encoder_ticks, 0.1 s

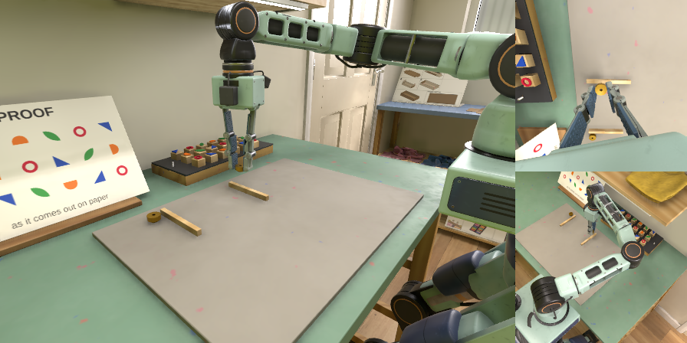R joints 23 84 96 98 -83 95 -30, 487 227 85, 0 1 -100, -96 -28 0, 25. Torso joints 316. Base. Camera 27 672 301, 63 -69 -36, -74 -67 0
2305,3007,3141,3168,1103,3127,1707,25,316,0,0,2048

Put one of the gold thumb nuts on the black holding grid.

2347,3012,3143,3133,1088,3136,1548,14,315,0,0,2048
